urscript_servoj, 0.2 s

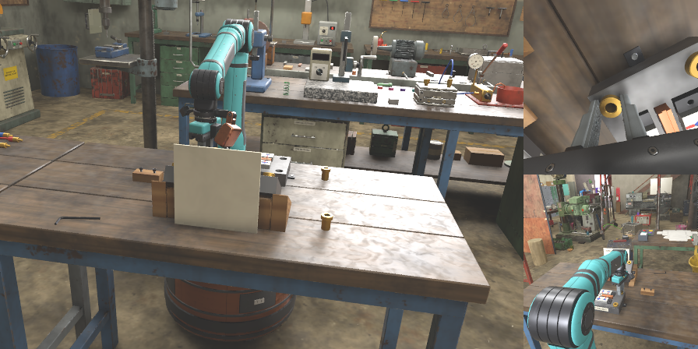R joints -14 -14 118 0 76 -73, 496 106 52, 0 0 -100, -100 6 0, 26. Base. Camera 1677 691 524, -88 -30 -36, -34 94 5
servoj([-0.2374, -0.2396, 2.0600, 0.0011, 1.3181, -1.2743])
rq_move(194)
set_base([0.000, 0.000, 0.0000])

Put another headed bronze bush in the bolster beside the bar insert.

servoj([-0.2377, -0.2398, 2.0620, 0.0009, 1.3170, -1.2654])
rq_move(164)
set_base([0.000, 0.000, -0.0001])
